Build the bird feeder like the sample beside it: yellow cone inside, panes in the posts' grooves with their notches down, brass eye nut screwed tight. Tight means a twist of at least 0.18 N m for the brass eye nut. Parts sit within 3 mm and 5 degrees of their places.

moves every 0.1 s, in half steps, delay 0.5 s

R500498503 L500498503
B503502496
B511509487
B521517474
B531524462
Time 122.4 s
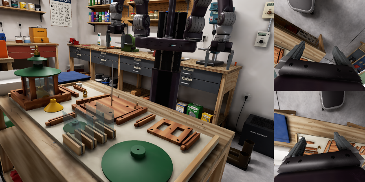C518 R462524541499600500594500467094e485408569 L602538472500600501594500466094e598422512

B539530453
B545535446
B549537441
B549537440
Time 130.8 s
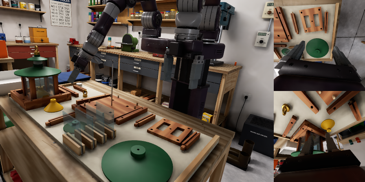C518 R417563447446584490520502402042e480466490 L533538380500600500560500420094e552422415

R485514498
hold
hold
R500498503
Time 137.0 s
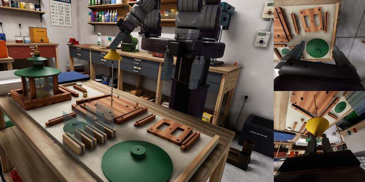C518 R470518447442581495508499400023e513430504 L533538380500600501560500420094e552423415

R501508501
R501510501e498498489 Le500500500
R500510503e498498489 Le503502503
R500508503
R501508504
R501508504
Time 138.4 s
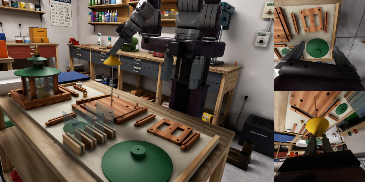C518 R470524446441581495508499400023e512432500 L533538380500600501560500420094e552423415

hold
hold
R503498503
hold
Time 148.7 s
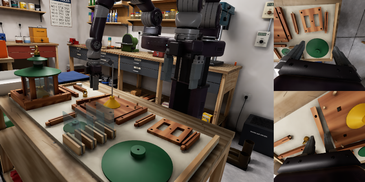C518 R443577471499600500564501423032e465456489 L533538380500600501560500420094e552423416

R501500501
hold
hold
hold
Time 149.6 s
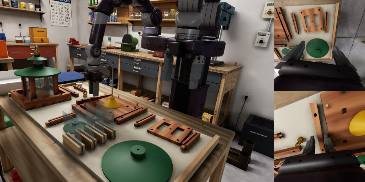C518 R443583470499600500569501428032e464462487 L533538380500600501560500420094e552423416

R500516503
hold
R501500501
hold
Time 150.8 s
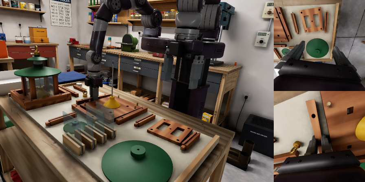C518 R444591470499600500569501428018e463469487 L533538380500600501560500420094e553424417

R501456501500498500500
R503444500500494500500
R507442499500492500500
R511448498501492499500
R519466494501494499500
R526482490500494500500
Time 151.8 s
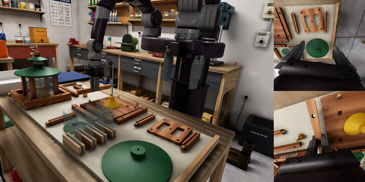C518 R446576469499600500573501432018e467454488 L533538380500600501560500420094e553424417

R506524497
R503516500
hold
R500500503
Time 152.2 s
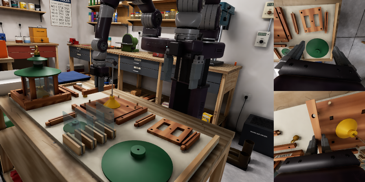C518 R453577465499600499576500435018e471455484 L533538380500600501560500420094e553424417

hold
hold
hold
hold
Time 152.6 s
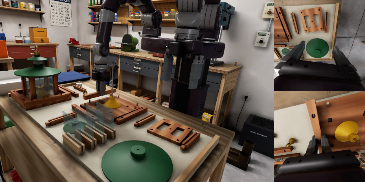C518 R454581465499600499576500435018e471458483 L533538380500600501560500420094e553424417

hold
R501500501
R501504501501500501500
R501508501
R501510501
R500510503
R500510503
R500510503
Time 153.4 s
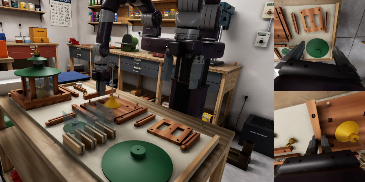C518 R454582465499600499576500435018e471459483 L533538380500600501560500420094e553424417

R501508501
R501508501
R500508503
R500504503
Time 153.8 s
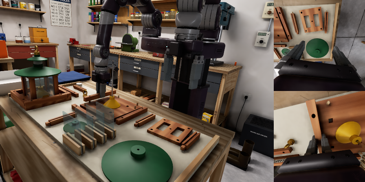C518 R454584465499600500576501435018e470461482 L533538380500600501560500420094e553424417

hold
R501500501
hold
hold
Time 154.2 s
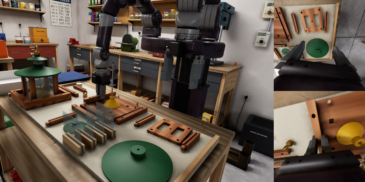C518 R454586465499600500576501435018e470464482 L533538380500600501560500420094e553424417

R501498501500500500510
R500498503500500500509
hold
hold
hold
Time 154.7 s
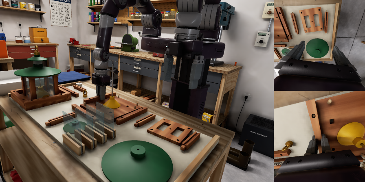C518 R454587465498600500576501435018e470464482 L533538380500600501560500420094e553424417

hold
R501488501
R501474501
R500458503
R497448508
R488452525
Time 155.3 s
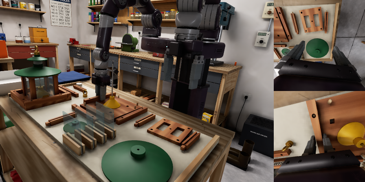C518 R454587465498600500576501435027e470464482 L533538380500600501560500420094e553424417

R478462542
R469472552
R465480559500500497500
R469484552
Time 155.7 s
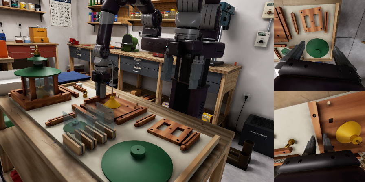C518 R454582465498600500576501435027e471459483 L533538380500600501560500420094e553424417

R477486540
R485490528
R491492517
hold
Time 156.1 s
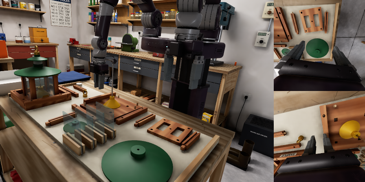C518 R448573474499600499576501435027e466450492 L533538380500600501560500420094e553424417

R500498503
hold
hold
hold
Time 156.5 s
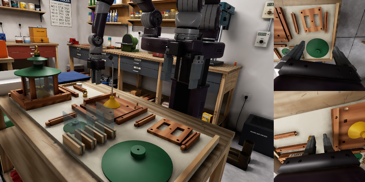C518 R443570482500600499576500435027e464448497 L533538380500600501560500420094e553424417

hold
hold
hold
hold
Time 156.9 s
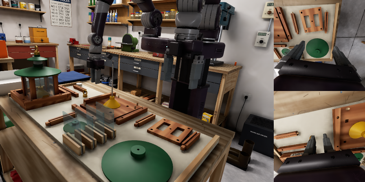C518 R443570482499600500576500435027e464448497 L533538380500600501560500420094e553424417

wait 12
R501500489499494499500
R501502472499486499503
R499504449496470496500
R499506431492454494500
R498504421489438494500
R499504419486428494500
R499502422482424495500
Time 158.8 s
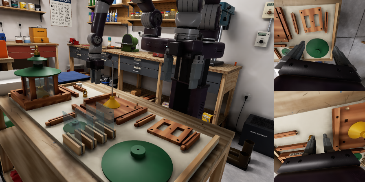C518 R443570479500600499579500439030e464449495 L533538380500600501560500420094e553424417

R499502425479424495500
R499500425479424498500
R499500425477424499500
R498502423476430500500
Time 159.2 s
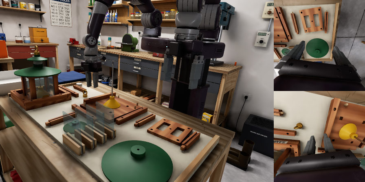C518 R442572463506600494597493478030e465454489 L533538380500600501560500420094e553424417

R499504422477434502500
R499512425480446502500
R502522431484460501500
R505530449490478501500
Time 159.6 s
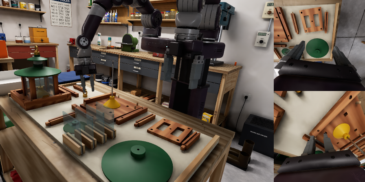C518 R442572446515598486593491536030e465462484 L533538380500600501560500420094e553424417

R507534472
R506528489
R504518496
R503508500499500501500
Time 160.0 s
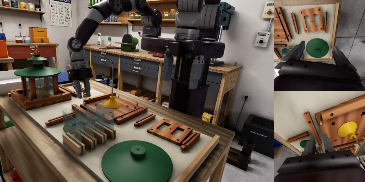C518 R442575429521596481571499571030e465475479 L533538380500600501560500420094e553424417

hold
hold
hold
hold
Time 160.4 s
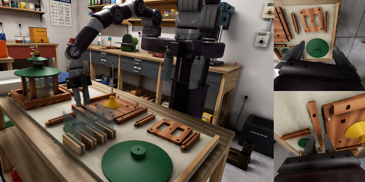C518 R443582425521596480568500573030e467483477 L533538380500600501560500420094e553424417

R503508500
R504520496
R506530495
R507532496
R507524499
R504514499
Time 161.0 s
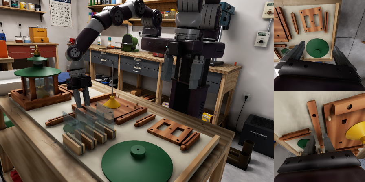C518 R443582425521596479568501573030e467484477 L533538380500600501560500420094e553424417

hold
hold
R501498501
R501498501500500500470
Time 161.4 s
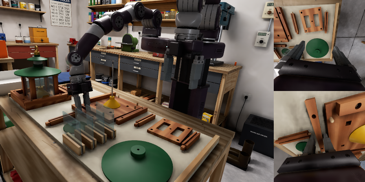C518 R444588423521596480568500573030e468490477 L533538380500600501560500420094e553424417

hold
hold
hold
hold
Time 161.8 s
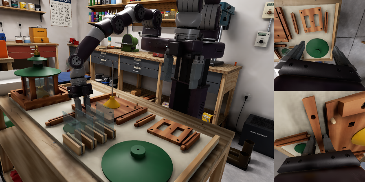C518 R445590423521596479568501573030e468492476 L533538380500600501560500420094e553424417

hold
R501484504
R504468504
R515454511500496500500
R530444518500492500500
R537448523500492500500
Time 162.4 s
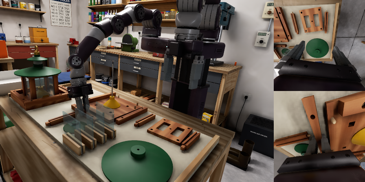C518 R445590423521596479568501573018e468492476 L533538380500600501560500420094e553424417

R537460523
R530484518
R519506512
R508516506
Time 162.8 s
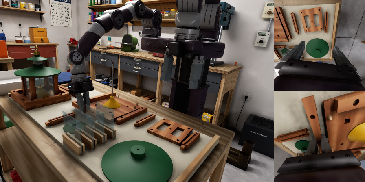C518 R447583424521596479567501574018e469480476 L533538380500600501560500420094e553424417

R503516503
hold
hold
hold
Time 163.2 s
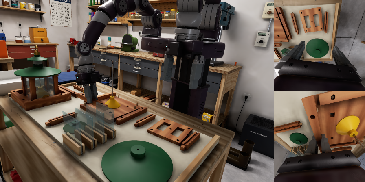C518 R454577428521596480565501576018e471472477 L534538380500600501560500420094e553424417

hold
hold
hold
hold
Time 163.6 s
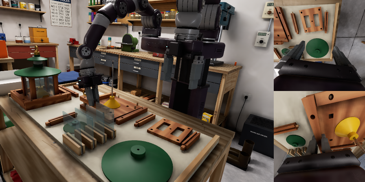C518 R454580428522596480565501576018e471474476 L533538380500600501560500420094e553424417

R501502504
R501506504
R501508501
R501508501
R500510503
R500508503
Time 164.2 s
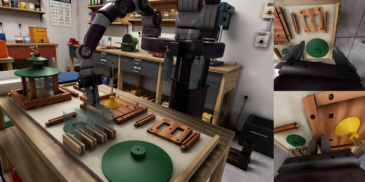C518 R455580428522596480565501576018e471474476 L533538380500600501560500420094e553424417

R500508503
R501510501
R501510501
R501506501
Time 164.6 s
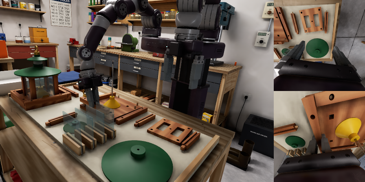C518 R455582428522596480565501576018e471476476 L533538380500600501560500420094e553424417

R500504503
hold
hold
hold
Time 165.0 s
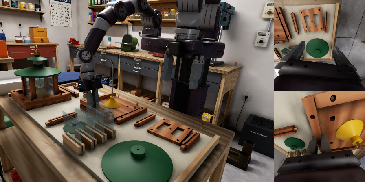C518 R455585428522596480565501576018e471479476 L533538380500600501560500420094e553424417

R501500501500500500510
R501500501500500500509
hold
hold
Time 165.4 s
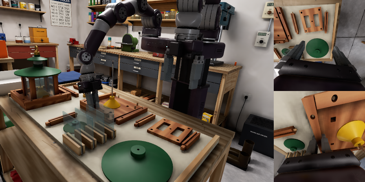C518 R455586428522596480565501576018e471479476 L533538380500600501560500420094e553424417

hold
hold
R501484504
R501470504
R498458507
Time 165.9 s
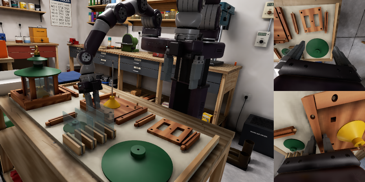C518 R455586428522596480565501576027e471480476 L533538380500600501560500420094e553424417

R496450517501502501500
R492454548507504505500
R485464579511504509500
R478478609515506513500
R473488628518508516500
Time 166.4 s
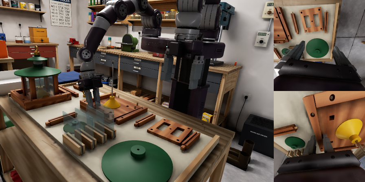C518 R454581428521596480565501576027e471474477 L533538380500600501560500420094e553424417

R473492630519510518500
R475492621518510516500
R480492605514506512500
R482492590509504510500
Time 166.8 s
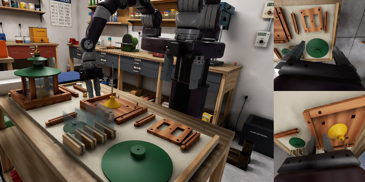C518 R451573444514598486568501573027e470461482 L533538380500600501560500420094e553424417

R487494572507504507500
R492494556
R494494538
R496496522
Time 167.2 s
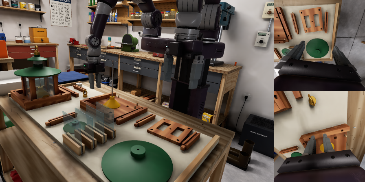C518 R446571469503600496572501569027e468452492 L533538380500600501560500420094e553424417

R498498513
hold
hold
hold
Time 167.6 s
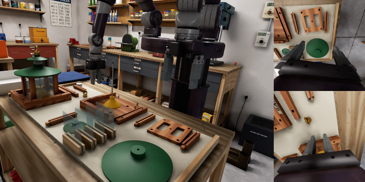C518 R444570481500600498574501568027e466449498 L533538380500600501560500420094e553424417

hold
hold
hold
hold
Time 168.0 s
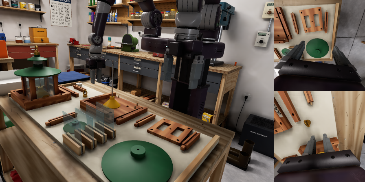C518 R443570483499600499574501568027e466449499 L533538380500600501560500420094e553424417

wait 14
R487502504501500501500
R469506507505498506506
R440508514515494516500
R411510519524492527500
R387510522534490537500
R377508523541488544500
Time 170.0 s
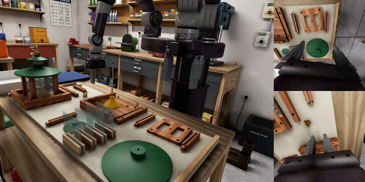C518 R442570483499600499574501568027e465449499 L533538380500600501560500420094e553424417

R390510522536490540500
R411516522526492531500
R438526521513496518500
R464532520505498509500
